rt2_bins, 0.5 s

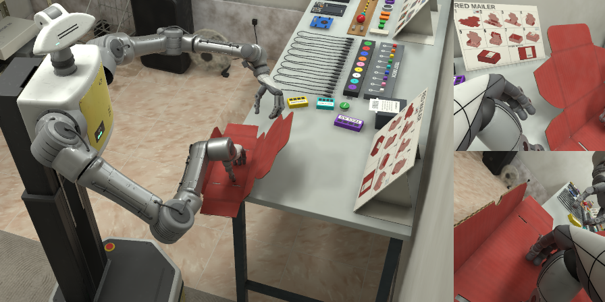R 518 147 839, 14 1 -99, 8 100 2, 66, tips 12 11 134, 24 93 135, 6 93 135, -11 95 131. L 610 386 923, -23 -54 -81, -92 38 0, 46, tips 13 -19 134, 25 -81 135, 6 -82 135, -11 -83 131. Base. Camera 741 -1289 2240, -13 73 -67, 99 13 -4

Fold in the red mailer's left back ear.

0 128 128 128 128 128 128 89 128 128 128 128 128 128 128 128 128 128 128 128 157 117 97 107 138 184 139 128 135 129 128 123 128 128 125 128 128 128 128 128 128 128
